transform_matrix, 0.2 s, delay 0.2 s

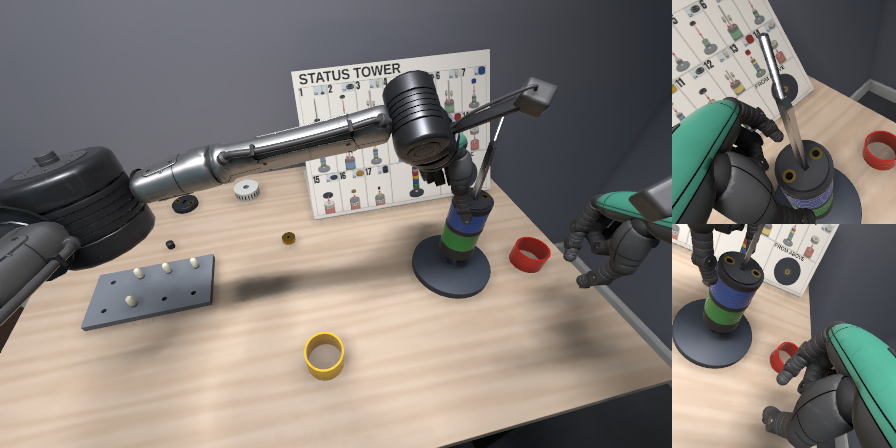R 451 -216 930, -2 10 -99, 99 11 -1, 13, tips 15 27 124, 15 66 125, 6 43 75, -10 40 66, -21 39 59. L 557 -86 935, 0 -40 -92, -100 0 -1, 48, tips 15 -4 125, 14 -91 125, 7 -44 70, -10 -41 61, -22 -39 55. Base. Head 12 35. Camera 162 17 1251, 68 17 -71, 20 -98 -4
right matrix: -0.110 0.994 -0.022 0.451 0.989 0.112 0.100 -0.216 0.102 -0.011 -0.995 0.930; gripper: 0.013; thumb: 0.015 0.027 0.124; index: 0.015 0.066 0.125; middle: 0.006 0.043 0.075; ring: -0.010 0.040 0.066; little: -0.021 0.039 0.059
left matrix: -0.004 -1.000 0.004 0.557 -0.915 0.002 -0.403 -0.086 0.403 -0.005 -0.915 0.935; gripper: 0.048; thumb: 0.015 -0.004 0.125; index: 0.014 -0.091 0.125; middle: 0.007 -0.044 0.070; ring: -0.010 -0.041 0.061; little: -0.022 -0.039 0.055
base: 0.000 0.000 0.000
head: 0.207 0.618

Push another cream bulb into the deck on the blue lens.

right matrix: -0.154 0.988 -0.031 0.450 0.976 0.157 0.152 -0.114 0.155 -0.007 -0.988 0.895; thumb: 0.015 0.028 0.124; middle: 0.006 0.044 0.075
left matrix: 0.006 -1.000 0.005 0.552 -0.924 -0.008 -0.382 -0.002 0.382 -0.002 -0.924 0.922; gripper: 0.031; thumb: 0.015 -0.016 0.125; index: 0.014 -0.077 0.125; middle: 0.006 -0.044 0.073; ring: -0.010 -0.040 0.066; little: -0.021 -0.039 0.060
